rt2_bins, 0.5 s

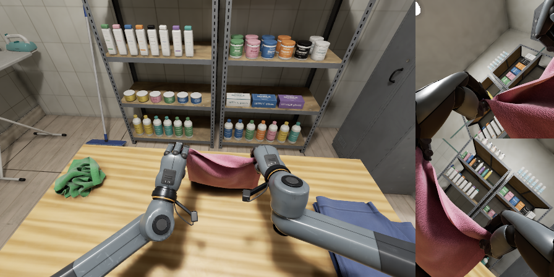R 561 -159 1015, 52 -3 -85, 85 8 52, 0, tips 19 45 120, 25 62 125, 6 61 125, -13 53 121. L 563 77 1062, 95 -7 -31, -29 17 -94, 0, tips 14 -45 121, 24 -58 125, 6 -55 124, -13 -51 121. Base. Head 0 42. Camera 134 0 1507, 74 0 -67, 0 -100 0

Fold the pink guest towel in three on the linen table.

0 84 131 94 128 136 128 255 128 128 128 128 128 128 128 128 128 128 128 128 81 131 94 128 132 128 255 128 128 128 128 128 128 128 128 128 128 128 128 128 128 128 128 128
